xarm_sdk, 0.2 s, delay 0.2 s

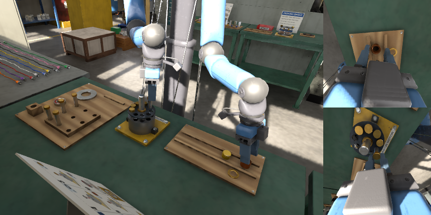R 418 177 138, -1 0 -100, -85 -53 1, 21. L 412 564 50, 6 25 -97, 97 -25 0, 44. Base. Camera 956 550 516, -71 -43 -55, -55 83 5
right.set_servo_cartesian([417.6, 176.8, 137.9, 179.6, 0.0, -57.9])
right.set_gripper_position(186)
left.set_servo_cartesian([411.5, 563.7, 50.4, -180.0, -14.7, 75.5])
left.set_gripper_position(400)
base.move(0.0, 0.0, 0.0)

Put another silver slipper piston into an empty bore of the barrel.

right.set_servo_cartesian([417.3, 175.9, 99.7, 179.7, 0.0, -57.9])
right.set_gripper_position(0)
left.set_servo_cartesian([411.8, 563.9, 50.0, -179.9, -14.7, 75.5])
left.set_gripper_position(405)
